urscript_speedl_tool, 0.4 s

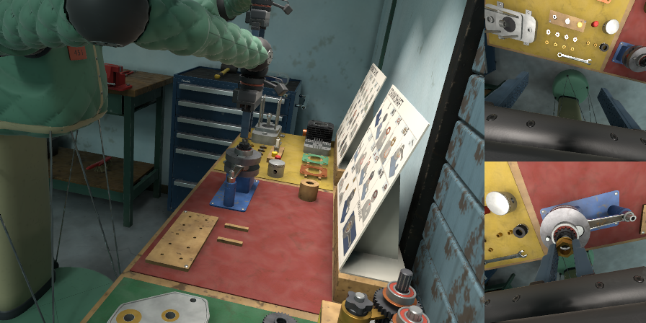R 43 309 1077, -1 100 0, -21 0 -98, 23. L 59 113 1377, 0 100 0, -20 0 -98, 110. Base. Camera 475, 4 35 94, 99 -11 0

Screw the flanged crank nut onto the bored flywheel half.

speedl(in_tool([0.000, 0.000, 0.020, 0.00, 0.00, 0.00]), a=5) # right
rq_move(215) # right
speedl(in_tool([0.000, 0.001, 0.000, 0.00, 0.00, 0.00]), a=5) # left
rq_move(0) # left
set_base([0.000, 0.000, 0.000])
